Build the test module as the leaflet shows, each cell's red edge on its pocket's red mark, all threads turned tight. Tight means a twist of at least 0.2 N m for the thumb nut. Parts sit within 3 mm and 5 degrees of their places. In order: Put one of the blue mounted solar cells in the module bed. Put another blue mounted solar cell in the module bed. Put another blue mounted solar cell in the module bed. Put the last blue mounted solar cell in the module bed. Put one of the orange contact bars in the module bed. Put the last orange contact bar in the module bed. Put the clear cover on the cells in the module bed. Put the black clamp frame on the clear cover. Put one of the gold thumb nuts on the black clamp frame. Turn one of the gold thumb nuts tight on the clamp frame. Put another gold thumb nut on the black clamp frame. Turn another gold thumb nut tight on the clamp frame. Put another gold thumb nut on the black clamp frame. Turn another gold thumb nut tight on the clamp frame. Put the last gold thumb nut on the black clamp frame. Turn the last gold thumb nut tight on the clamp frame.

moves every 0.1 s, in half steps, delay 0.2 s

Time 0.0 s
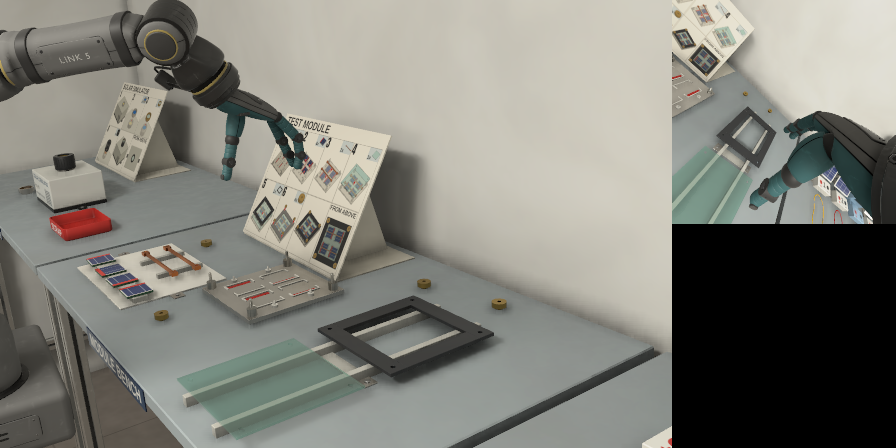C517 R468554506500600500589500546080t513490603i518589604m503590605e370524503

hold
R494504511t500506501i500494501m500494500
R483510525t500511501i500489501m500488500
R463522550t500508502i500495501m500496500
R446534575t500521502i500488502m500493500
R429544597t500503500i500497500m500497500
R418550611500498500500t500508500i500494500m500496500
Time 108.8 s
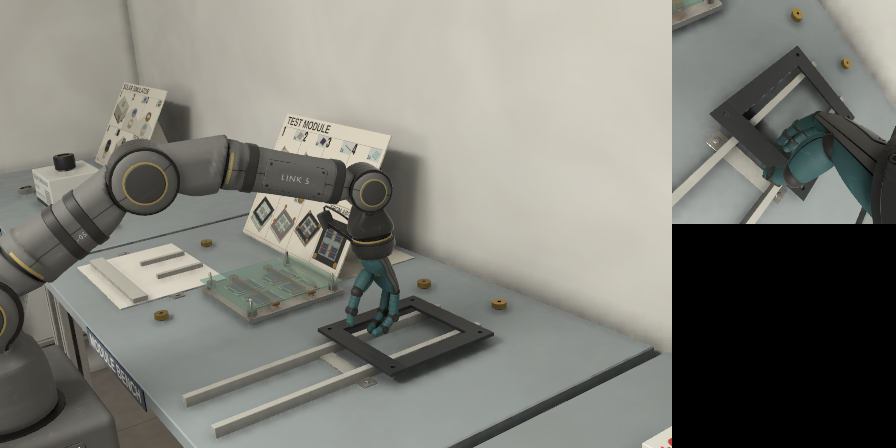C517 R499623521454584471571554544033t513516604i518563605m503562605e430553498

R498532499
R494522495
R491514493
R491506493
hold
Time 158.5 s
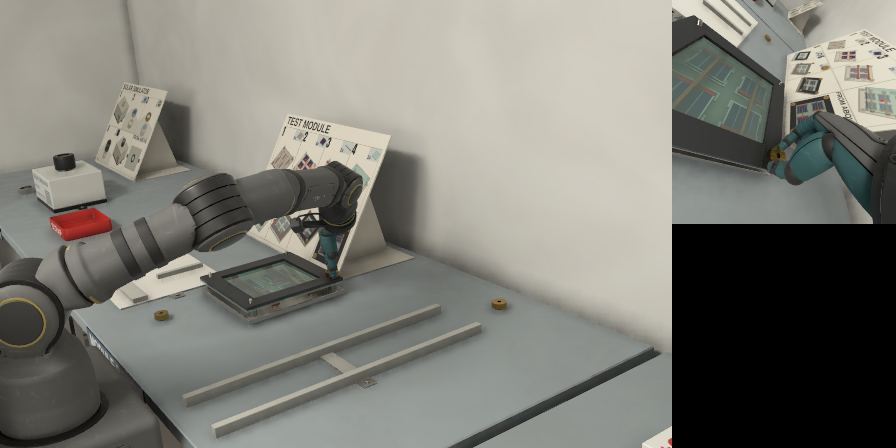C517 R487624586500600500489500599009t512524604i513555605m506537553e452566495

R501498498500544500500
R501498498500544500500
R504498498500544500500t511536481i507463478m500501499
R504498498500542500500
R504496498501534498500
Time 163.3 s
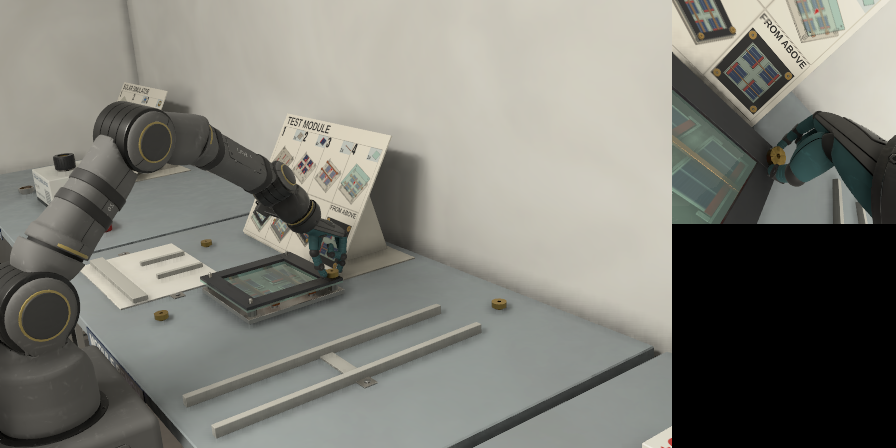C517 R487624587500600500586500551014t509521604i514557606m506538552e425542513

Rt502493501i499508500m500500505
Ri499502500m500500505
Rm500500504
Rt501500500m500499504
Ri500499500
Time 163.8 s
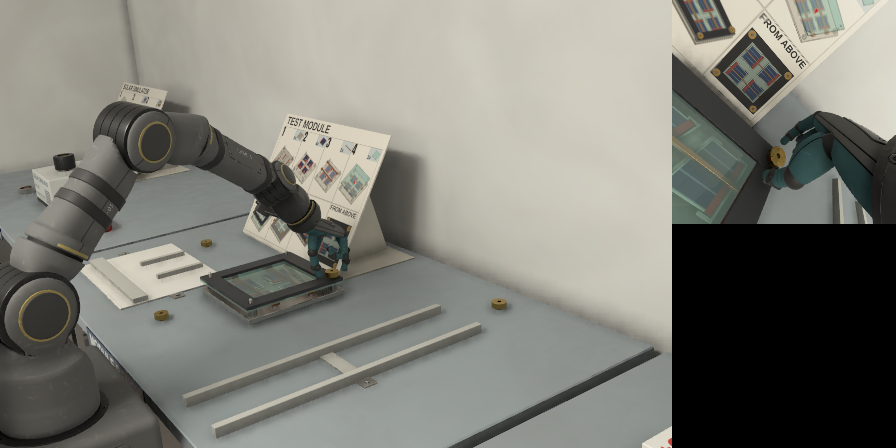C517 R487624587500600500586500551027t512513605i513567605m506538558e425542513

hold
hold
R501478498
R494460495
R460454489500506500500
R416464480500512500500
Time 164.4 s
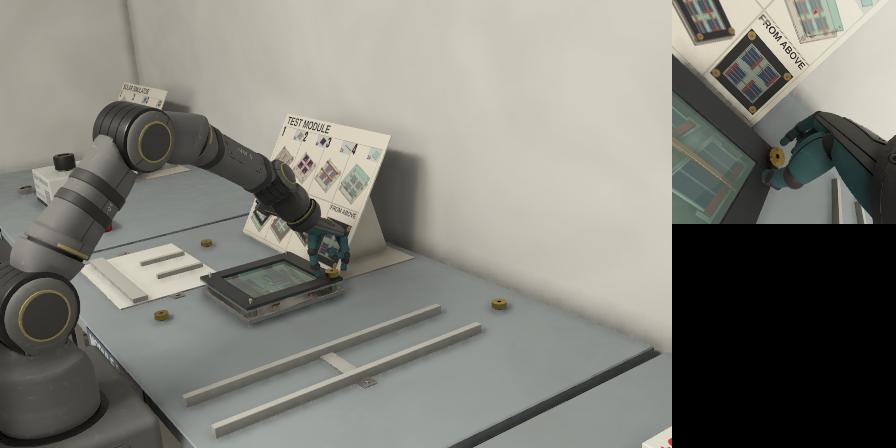C517 R487623586500600500586500551026t512513605i513566605m506537562e425542513

R376482474500516500500
R355496468500520500500
R345506465499522502500
R340510464499522502500
R339510462499522502500
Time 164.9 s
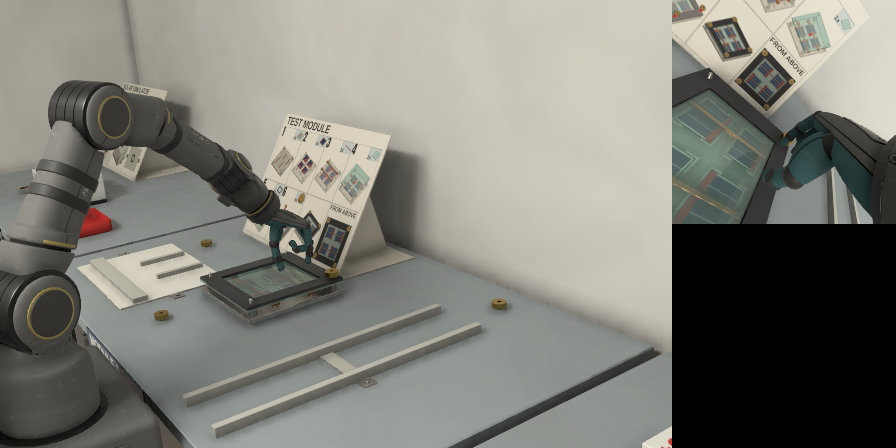C517 R467617582500600501590499543026t513513605i513566605m506537562e413533509

R339510462500522500500
R338512464498522499500
R339512465497522500500
R345512465497522500500
R353512466499520502500
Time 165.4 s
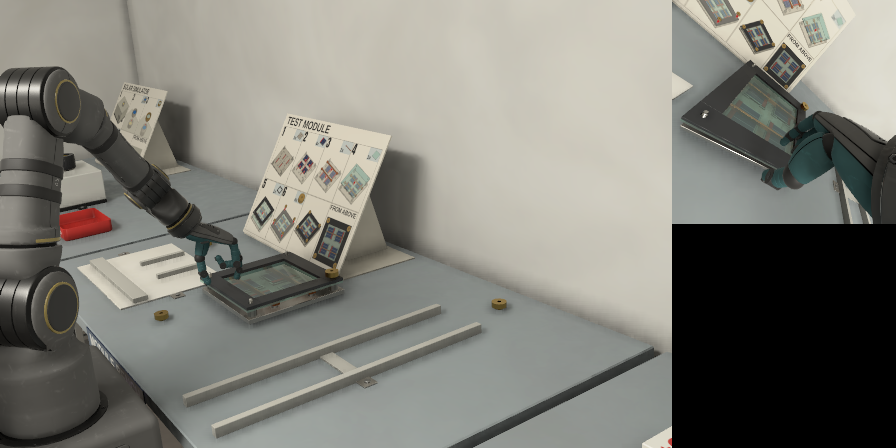C517 R435620575501600501596499528026t513513605i513566605m506537562e399527503

R386524474499516502500
R422532482499510502500
R460528489
hold
R497506498500502500500
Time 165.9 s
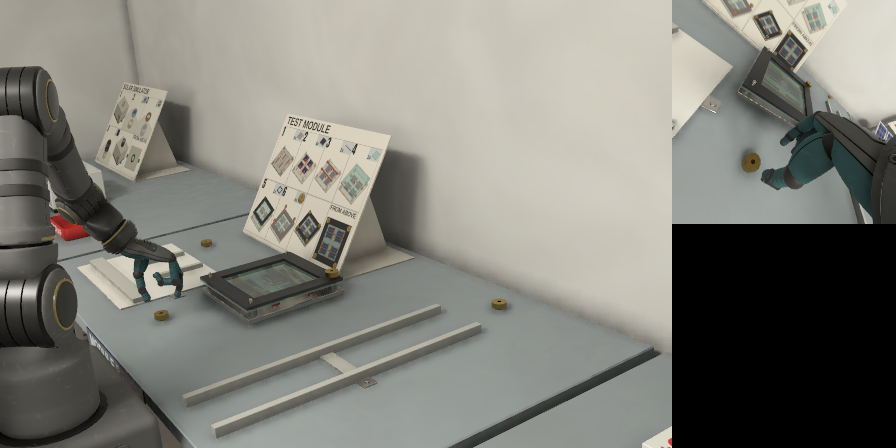C517 R411623570500600500598500518026t513513605i513566605m506537562e393526503

hold
hold
hold
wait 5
R503516510
R501534518
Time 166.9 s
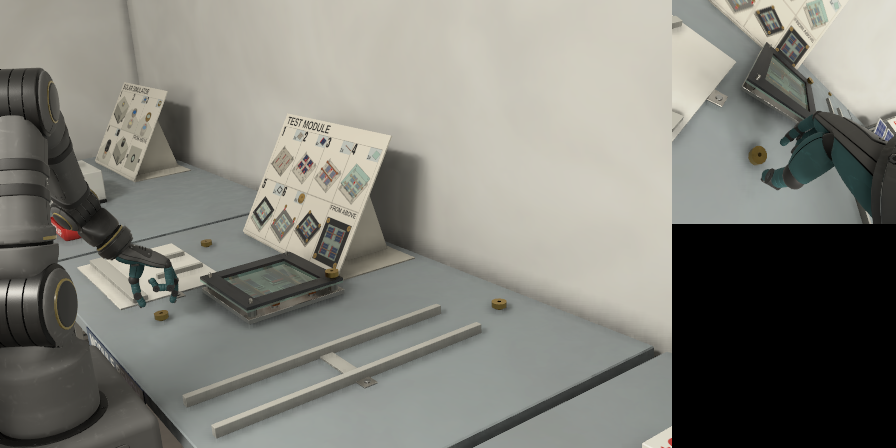C517 R409625570500600500599500516026t513513605i513566605m506537562e392527504

R501546521
R500544516
R501530506
hold
R502504501502500501500
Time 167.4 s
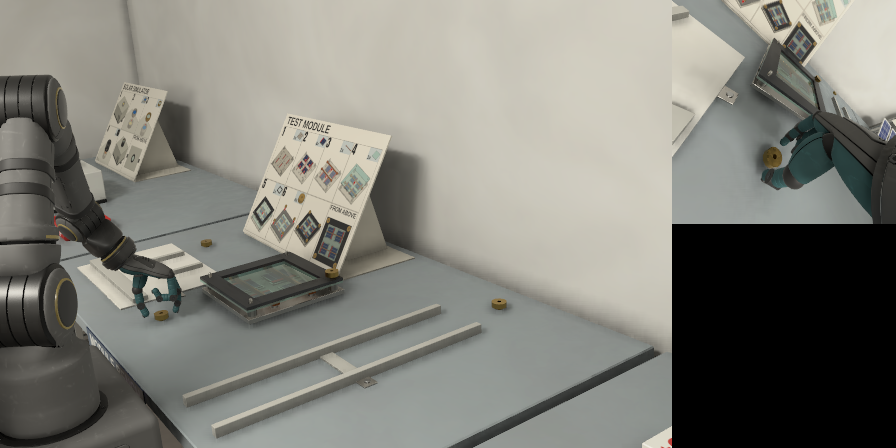C517 R409631573500600500599500516026t513513605i513566605m506537562e392530510

hold
hold
hold
Rt500505500i500494500
hold
Rt500505500i500494500
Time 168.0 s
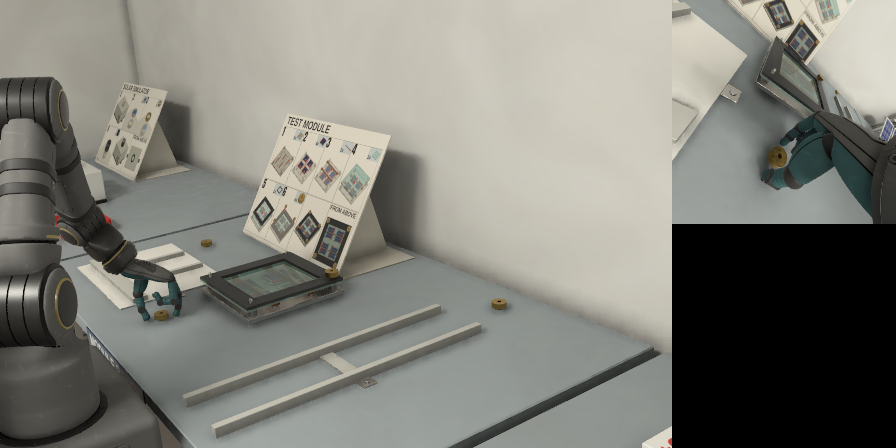C517 R409633573500600500599500516026t513513605i513566605m506537562e392530512

Rt500505500i500494500
Rt500504500i500494500
Rt500504500i500494500
Rt500505500i500494500
Rt500503499i500496499
